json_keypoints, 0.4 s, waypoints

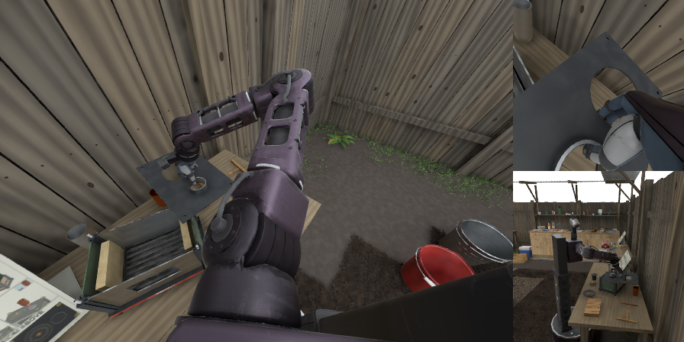R 306 -434 941, -20 20 -96, 77 -58 -28, 23, tips 13 23 103, 20 60 105, 5 56 105, -9 36 47, -18 35 42. Base. Head -85 46. Camera 58 -86 1373, 6 -69 -72, -100 -9 0
{"arm": {"points": [329.5, -458.0, 1056.0, 289.2, -421.5, 946.9, 321.9, -446.0, 934.9], "thumb": [12.8, 22.8, 103.3], "index": [19.9, 60.2, 104.7], "middle": [4.8, 55.8, 104.7], "ring": [-8.8, 36.1, 46.6], "little": [-18.4, 35.4, 42.3]}, "base": [0.0, 0.0, 0.000], "head": [-1.484, 0.801]}

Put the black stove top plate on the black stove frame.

{"arm": {"points": [350.2, -402.5, 1068.6, 309.4, -385.8, 956.1, 334.3, -394.3, 949.1], "thumb": [16.7, 49.8, 92.4], "index": [17.5, 39.9, 98.1], "middle": [4.4, 45.5, 100.8], "ring": [-9.0, 36.3, 46.3], "little": [-18.0, 35.4, 42.2]}, "base": [0.0, 0.1, 0.000]}
